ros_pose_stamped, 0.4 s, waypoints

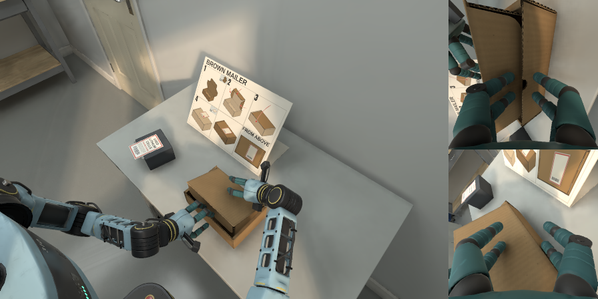R 599 -33 101, 11 76 -64, 72 -51 -47, 62, tips 19 -39 131, 19 39 131, -19 39 131, -19 -38 131. L 446 -16 82, 79 -1 -61, -61 1 -79, 28, tips 18 23 131, 19 -21 131, -19 -21 131, -19 23 131. Base. Camera 259 -343 852, 42 47 -77, 71 -71 -5
right_pose: {position: {x: 0.5986, y: -0.0327, z: 0.1011}, orientation: {x: -0.843, y: -0.333, z: -0.211, w: 0.365}}
right_gripper: {position: 0.0620}
right_thumb: {thumb_x: 0.0187, thumb_y: -0.0390, thumb_z: 0.1308}
right_index: {index_x: 0.0186, index_y: 0.0393, index_z: 0.1311}
right_middle: {middle_x: -0.0186, middle_y: 0.0392, middle_z: 0.1312}
right_ring: {ring_x: -0.0186, ring_y: -0.0383, ring_z: 0.1312}
left_pose: {position: {x: 0.4457, y: -0.0157, z: 0.0824}, orientation: {x: -0.631, y: 0.640, z: -0.312, w: 0.309}}
left_gripper: {position: 0.0276}
left_thumb: {thumb_x: 0.0185, thumb_y: 0.0229, thumb_z: 0.1314}
left_index: {index_x: 0.0186, index_y: -0.0210, index_z: 0.1306}
left_middle: {middle_x: -0.0186, middle_y: -0.0209, middle_z: 0.1306}
left_ring: {ring_x: -0.0186, ring_y: 0.0230, ring_z: 0.1310}
base: {forward: 0.0000, left: 0.0000, turn_left: 0.000}

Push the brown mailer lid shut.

right_pose: {position: {x: 0.5969, y: -0.0324, z: 0.0980}, orientation: {x: -0.842, y: -0.343, z: -0.212, w: 0.359}}
right_gripper: {position: 0.0623}
right_index: {index_x: 0.0186, index_y: 0.0395, index_z: 0.1312}
right_middle: {middle_x: -0.0186, middle_y: 0.0390, middle_z: 0.1307}
right_ring: {ring_x: -0.0186, ring_y: -0.0413, ring_z: 0.1312}
left_pose: {position: {x: 0.4461, y: -0.0158, z: 0.0803}, orientation: {x: -0.633, y: 0.638, z: -0.310, w: 0.310}}
left_gripper: {position: 0.0337}
left_index: {index_x: 0.0186, index_y: -0.0265, index_z: 0.1326}
left_middle: {middle_x: -0.0186, middle_y: -0.0277, middle_z: 0.1317}
left_ring: {ring_x: -0.0186, ring_y: 0.0231, ring_z: 0.1310}
base: {forward: -0.0002, left: 0.0000, turn_left: 0.000}
